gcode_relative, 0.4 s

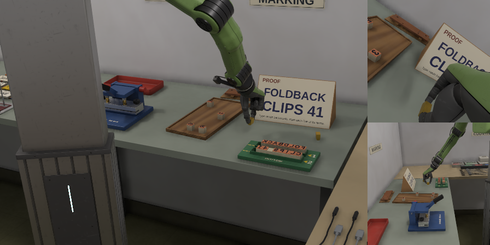R 188 -569 69, -3 0 -100, 81 -59 -2, 9, tips 15 29 124, 15 61 126, 7 45 63, -10 42 56. Base. Camera -1488 -350 813, 91 1 -41, -2 -100 -6

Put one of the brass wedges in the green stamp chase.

G91 G1 X-21.4 Y-3.2 Z11.3 A1.5 B0.3 C9.0 S0.0
